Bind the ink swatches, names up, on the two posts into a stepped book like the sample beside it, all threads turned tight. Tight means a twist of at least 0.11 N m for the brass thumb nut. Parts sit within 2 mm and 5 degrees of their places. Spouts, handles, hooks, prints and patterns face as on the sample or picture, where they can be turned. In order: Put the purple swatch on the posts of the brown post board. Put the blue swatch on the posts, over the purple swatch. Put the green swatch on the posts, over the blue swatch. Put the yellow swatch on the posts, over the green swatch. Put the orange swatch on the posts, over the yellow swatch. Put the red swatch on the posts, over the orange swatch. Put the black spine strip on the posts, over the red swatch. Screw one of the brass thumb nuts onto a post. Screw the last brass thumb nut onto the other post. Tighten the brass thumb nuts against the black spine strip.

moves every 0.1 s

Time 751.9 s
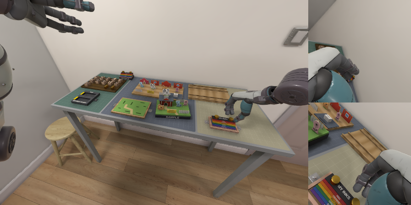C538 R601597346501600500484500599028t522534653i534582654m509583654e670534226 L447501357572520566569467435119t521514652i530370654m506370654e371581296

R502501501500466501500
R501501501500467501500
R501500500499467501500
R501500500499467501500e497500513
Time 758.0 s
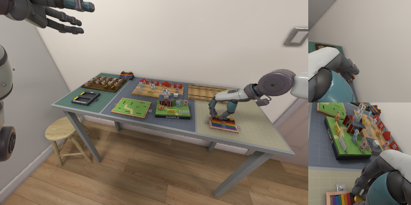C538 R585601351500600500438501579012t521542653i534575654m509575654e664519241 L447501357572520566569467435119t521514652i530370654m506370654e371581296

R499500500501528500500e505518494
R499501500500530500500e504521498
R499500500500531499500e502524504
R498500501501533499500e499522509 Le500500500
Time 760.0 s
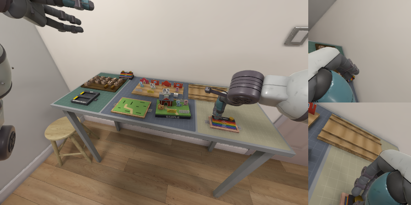C538 R584600351500600500550500587009t521544653i534572654m509575654e659528254 L447500357572520566569467435119t521514652i530370654m506370654e371580296

R500502501500515500500
R500502501500527500500
R499502501499520499500
hold
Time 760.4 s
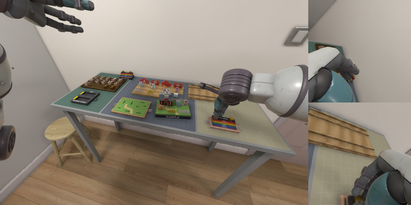C538 R584600351500600500570500571009t520544653i534572654m509575654e655529261 L447500357572521566569467436119t521514652i530370654m506370654e371580296

hold
R500502500500501500500
Rt506518494m500491496
R500502501500500500500
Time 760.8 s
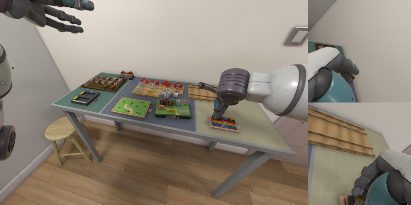C538 R584600351500600500571500570009t520544653i534572654m509575654e655529262 L447500357572520566569467435119t521514652i530370654m506370654e371580296

R500502500500502500500e497497503
R500502501500513500500e490497514
R500502501500526500500
R499502501500535500500e477502532
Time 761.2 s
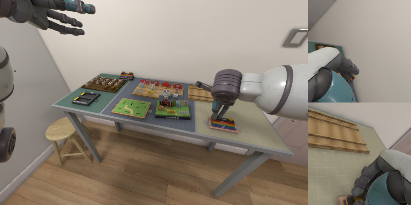C538 R584602352500600501583500555009t520544653i534572654m509575654e651530267 L447502358572520566569467435119t521514652i530370654m506370654e370582296

R499503502499538500500e473487534
R499502502499537499500t509518494m499489495e470473531
R500501501499532499500e471468526
R500502500499519499500
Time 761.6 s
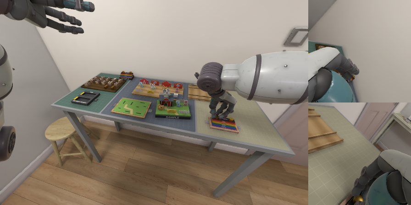C538 R583601352500600500600500506008t519545652i534571653m509576654e640520279 L447501357572520567569467436119t521514652i530370654m506370654e371580296

R500502500500507499500
Re498498502
hold
hold
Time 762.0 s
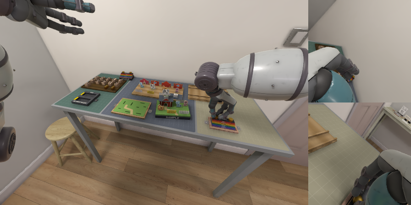C538 R583602352500600501600500500008t519545652i534571654m509576654e639519281 L447502358572520566569467435119t521514652i530370654m506370654e370581295

Rt508513496i498495498m500491496
Rt503504499i499498499m500497499
Rt500499500i501500500m499500500
Ri500501500m499500500
Rt501500500i500501500m500501500
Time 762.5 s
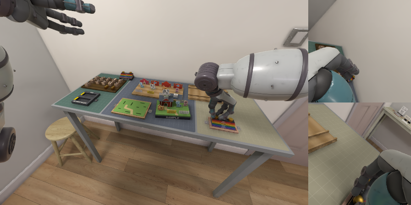C538 R583602352501600501600499500012t518543652i534573654m508577655e639519281 L447502358572520566569467435119t521514652i530370654m506370654e371581295

Rt501500500i500502500
Rt501498500i500503500m500503500
Rt502491500i500509500m500507499
Rt503490500i500510501m500507499
Rt502493501i499507501m501506500
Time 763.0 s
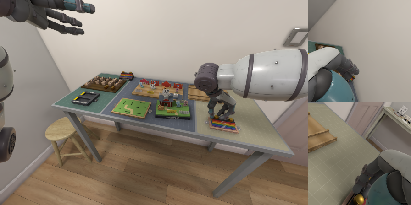C538 R583602352500600500600500500026t520536652i534581654m509584654e639519281 L447502358572520566569467435119t521514652i530370654m506370654e371581295

R500499500500499500500t501498501i499501501m501501501
R500494500500493500500m500499500
R500491500499483500500i500499500m500498500
R501493499499468501500m500497500e519492476
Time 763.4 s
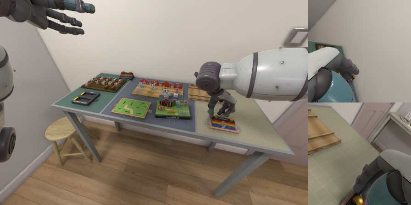C538 R583600352501600500599499513029t521534653i533582655m509584654e640518278 L447502358572520566569467435119t521514652i530370654m506370654e371581295

R501498498500454501500e529495463
R502499497501448501500m500499500e534500454
R502500498500447501500
R501501498500448502500e533509448
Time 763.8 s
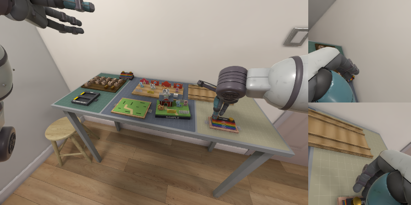C538 R584599351501600499565500576028t521534653i534582655m509582654e653517261 L447501357572520566569467435119t521514652i530370654m506370654e371581296

R501501499500450502500
R502499500501456502500
R502500500501461502500e516504466
R502501499500464502500
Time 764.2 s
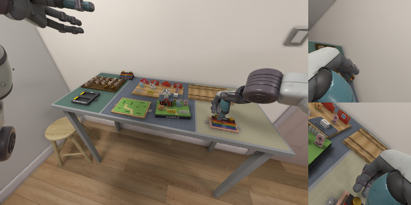C538 R584599351502600499503501600028t521534653i534582655m509582654e662519244 L447501357572520566569467435119t521514652i530370654m506370654e370581296

R501500500500467502500e508500481
R501500501500469502500
R502499501500471502500
R502501500499471502500
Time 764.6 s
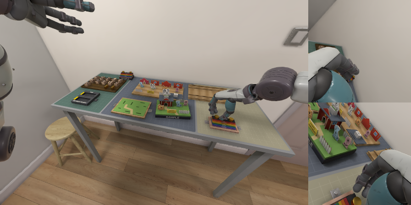C538 R585599351501600500457501590028t521534653i534582655m509582654e665520239 L447501357572520566569467435119t521514652i530370654m506370654e371581296

R501500501500471501500e501514503
R500500502500471501500
R501501501499470502500
R500500501499468501500
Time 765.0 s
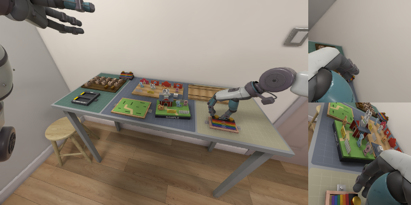C538 R585599351501600500422500563028t521534653i534582655m509582654e664526242 L447501357572520566569467435119t521514652i530370654m506370654e371581296

R500500501499465501500
R500500501499463501500e489508527
R501501501499458501500
R500500502499451500500e477506545
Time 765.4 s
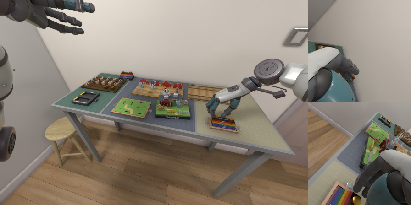C538 R586599351500600501401500511028t521534653i534582655m509582654e660531253 L447501357572520566569467435119t521514652i530370654m506370654e371581296

R499501502499447500500e471504551
R499500503498447500500e468499549
R499500502498447499500
R498499502499447498500e466499543
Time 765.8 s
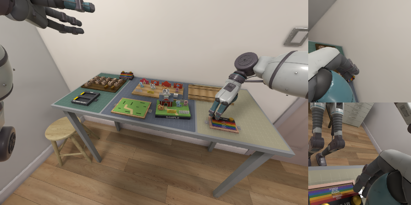C538 R586599352499600501423500437028t521534653i534582655m509582654e648532272 L447501357572521567569467436119t521514652i530370654m506370654e371581295

R498502501499457498500
R499505501498471498500e481498520
R500505500499485499500e489496511
Re496498504
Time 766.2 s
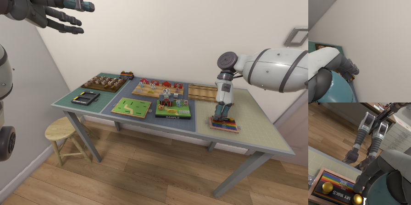C538 R585601352499600500460500408028t521534653i534582655m509582654e640531282 L447501357572520566569467435119t521514652i530370654m506370654e371581295

R501501499499499499500
hold
Rt501502500
Rt501505500i500496500m500496500
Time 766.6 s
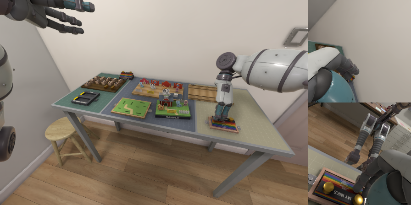C538 R585601352500600500461500408028t521534653i534582655m509582654e639531282 L447501357572520566569467435119t521514652i530370654m506370654e371581296

Rt500506500i500495500m500495500
Rt500505500i500495500m500495500
Rt500505500i500495500m500495500
Rt500505500i500495500m500495500
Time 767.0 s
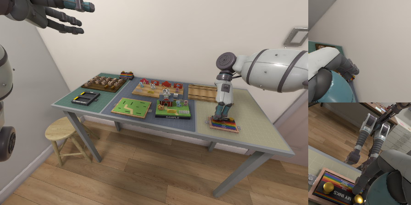C538 R585601352500600500461500408016t521541654i534576655m509577655e639531282 L447501357572520566569467435119t521514652i530370654m506370654e371581296

Rt500505500i500495500m500501500
Rt500502499i500499499m500499499
Rt500505498i499498499m500497499
Rt500503498i499499499
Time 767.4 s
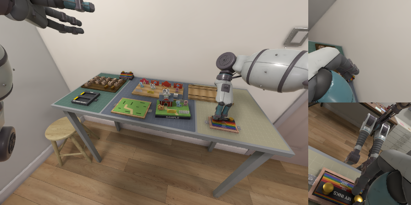C538 R585601352500600500461500408013t521542653i534575655m509576655e639531282 L447501357572520566569467435119t521514652i530370654m506370654e371581296

Rt500504499i499497499
R500500500501512500500
R500501500501529499500
R502501499500541500500t501505499e523501474
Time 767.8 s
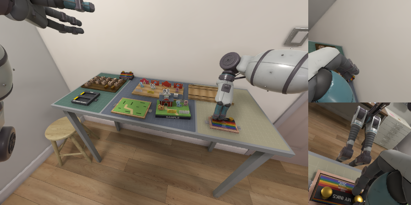C538 R585601352501600500443501418012t520542653i533574654m509576655e643532279 L447501357572520566569467435119t521514652i530370654m506370654e371581295

R502500499500547501500t502506499m499496499
R501500499501549500500m499495498e531499458
R500501499501550500500t504506499i500499500
R500501499501548501500t505506499e527499457
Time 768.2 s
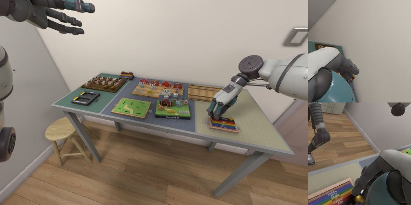C538 R585602352502600499403502476011t518543653i533572654m509576655e654532263 L447502358572520566569467435119t521514652i530370654m506370654e371581295

R500501499501543501500t506506499
R500500500501529502500
R500500500501512502500
R499501500501503501500t505505499m500494498
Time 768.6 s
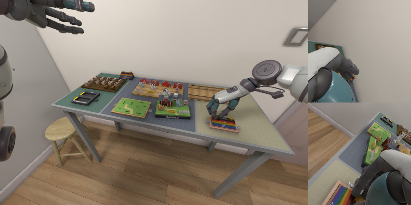C538 R585601351500600499402500519011t519543653i534572654m509577655e660531252 L447501357572520566569467435119t521514652i530370654m506370654e371581296

Rt505506498e500497500
hold
hold
R500500501
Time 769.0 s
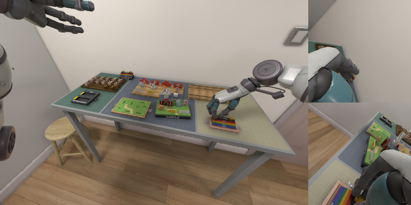C538 R585600351500600500402500519011t520543653i534572654m509576655e661530251 L447501357572520566569467435119t521514652i530370654m506370654e371580296

R500500501500502500500t506511497i499499500m499492497
R500501500500511500500t506518495i499496499m499489495
R500502500500521500500t507520493i499494498m499488494
R500503499500525500500e508494481
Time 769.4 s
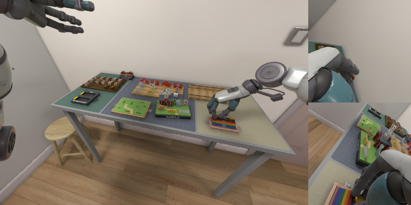C538 R585601351500600500408500539009t519544653i534571654m509576655e662530248 L447501357572520566569467435119t521514652i530370654m506370654e371580296

R499503499501524500500m499487495
R499503500501515500500t509519494m499486494
hold
hold
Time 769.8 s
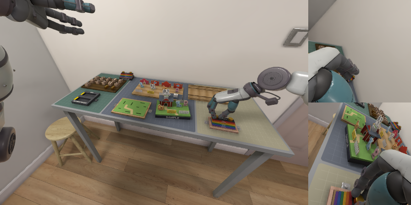C538 R585601351500600500416500554008t518544652i534569653m509577655e664528244 L447502357572520566569467435119t521514652i530370654m506370654e371581296

R500503500500514499500
R500503500500527499500e502489490
R500503500500523500500t512519494
R500503501500511501500
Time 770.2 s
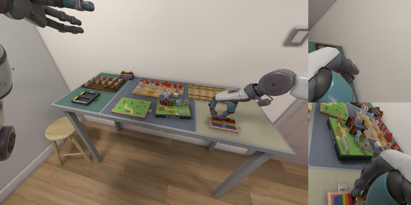C538 R585600351500600500433500575008t519544652i534570653m508576655e665525241 L447501357572520566569467435119t521514652i530370654m506370654e371580296

hold
hold
R500502500500503499500
R500503500500513499500
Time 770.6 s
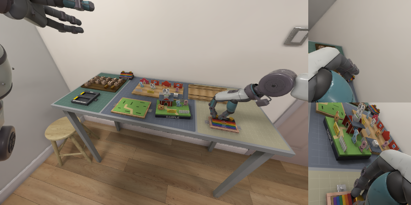C538 R585601350500600500437500578008t521544653i534570653m508576654e665524240 L447501357572520566569467435119t521514652i530370654m506370654e371580296

R500503500500524499500e501500497
R500502501500522500500
R501502501501512500500
hold
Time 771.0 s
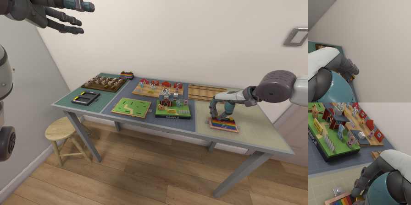C538 R584601350500600500458500591008t521544653i534570653m508576654e665525239 L447501357572520566569467435119t521514652i530370654m506370654e371581296

hold
hold
R501502501499514499500e502512501
R500502501500527499500e501522504 Le499500499
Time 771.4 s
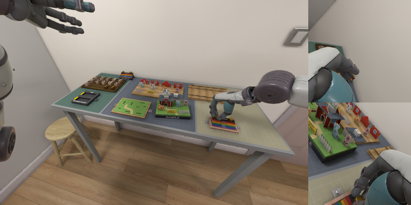C538 R584601350500600499470501595008t521545653i534570653m508576654e666527239 L447501357572520566569467435119t521514652i530370654m506370654e371581296

R500502501501523500500
R501502501501511500500
R501502501
hold
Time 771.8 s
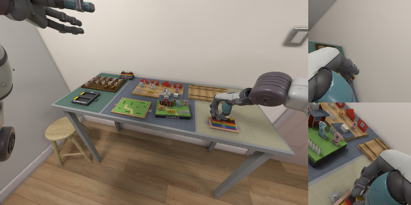C538 R584601351500600500484500599008t521544653i534570653m508576654e666531240 L447501357572520566569467435119t521514652i530370654m506370654e371581296

hold
R501502501499512499500
R500502501500527499500
R500501501501525499500
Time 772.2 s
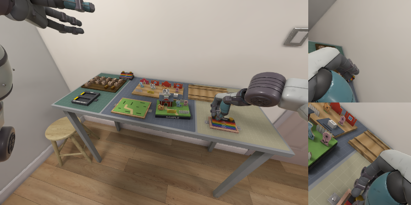C538 R584601351500600500507500600008t521544653i534570653m508576654e665531243 L447501357572520566569467435119t521514652i530370654m506370654e370581296

hold
R501501501500503500500
hold
hold
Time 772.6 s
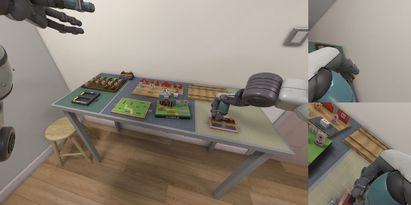C538 R584601351499600500512500599008t521544653i534569653m508576655e664531244 L447501357572520566569467435119t521514652i530370654m506370654e370581296

R501502501500511499500
R500501501500524499500
R500501501500522499500
Rm499485494
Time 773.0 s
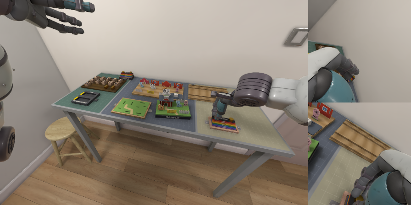C538 R584601351500600501535500594008t521544653i534569653m508577655e662531249 L447501357572520566569467436119t521514652i530370654m506370654e371581295

hold
hold
R501502501499515500500e493495515
R501502501500526500500t505518494m500484492
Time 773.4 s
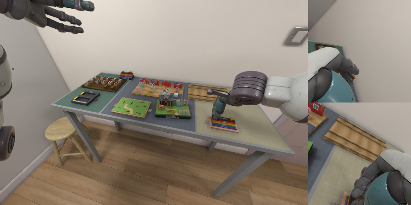C538 R583600351499600500547500588006t524546653i533568653m508577655e660529252 L447500357572521566569467436119t521514652i530370654m506370654e370580296

R501501501500519499500
R501501500500508499500t505518494i499499500
hold
hold
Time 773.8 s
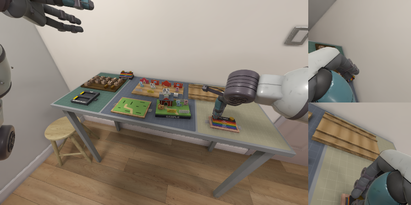C538 R583600351500600501557499582007t523545653i533568653m509577655e658528257 L447500357572520566569467435119t521514652i530370654m506370654e371580296

Rt504514496i499500500m499487495
Rt501505499i499500500m500495499
Rt501500500i500501500m500500499
R502502499t501500500m500500499
Rt501499500i500501500m500500499
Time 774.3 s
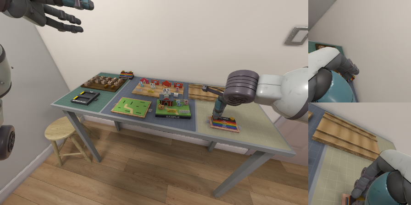C538 R583600351500600501557499582010t522543653i533568653m509579655e658528257 L447500357572520566569467435119t521514652i530370654m506370654e371580296

Ri500502500m500501500
Rt501497499i500505500m500502500
Rt500492499i501512501m500506500
Rt499491500i501516502m500508500
Ri500516502
